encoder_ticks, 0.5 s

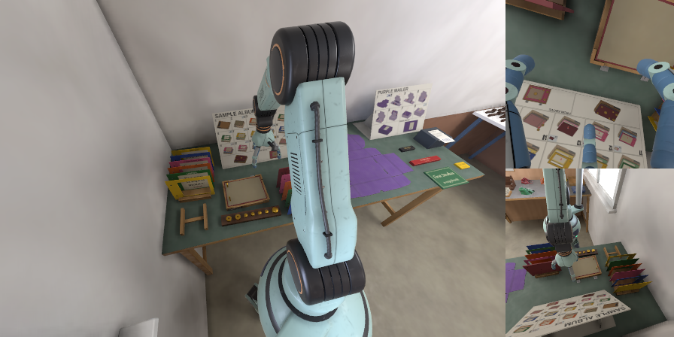R joints 32 25 104 3 47 -79, 400 -258 168, -2 0 -100, 71 71 -2, 127, tips 0 -77 147, 59 34 147, -60 34 147. Torso joints 302. Base. Head -43 50. Camera 27 157 731, 47 -45 -76, -69 -73 0
2414,2335,3233,2085,2581,1145,127,0,-77,147,59,34,147,-60,34,147,302,0,0,2048,1554,2612

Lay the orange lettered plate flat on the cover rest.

2519,2282,3238,2052,2653,1423,89,0,-59,147,41,24,147,-41,23,147,302,0,0,2048,1556,2612
